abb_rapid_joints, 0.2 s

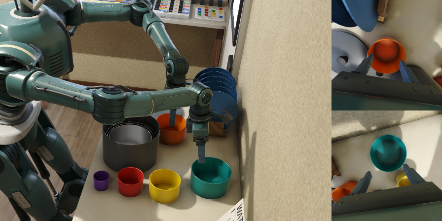R joints 92 22 -103 64 -89 74 -137, 614 -142 140, 16 0 -99, 0 -100 0, 88. L joints 91 23 -106 83 -88 74 -120, 507 92 93, 0 0 -100, 0 -100 0, 72. Torso joints 410. Base. Camera 518 -1336 1081, -2 83 -56, 99 8 8
T_ROB_R: MoveAbsJ [92.4,21.6,-102.6,64.1,-89.3,73.5,-136.9], vmax, fine, tool0;
T_ROB_R: g_MoveTo 87.9;
T_ROB_L: MoveAbsJ [90.6,22.8,-106.2,83.1,-87.8,74.2,-120.2], vmax, fine, tool0;
T_ROB_L: g_MoveTo 72.0;
Set_torso [409.7];
Set_base [0.0,0.0,0.0];

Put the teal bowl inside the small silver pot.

T_ROB_R: MoveAbsJ [88.3,17.1,-102.6,52.0,-90.5,69.5,-143.6], vmax, fine, tool0;
Set_base [-0.1,0.1,0.0];
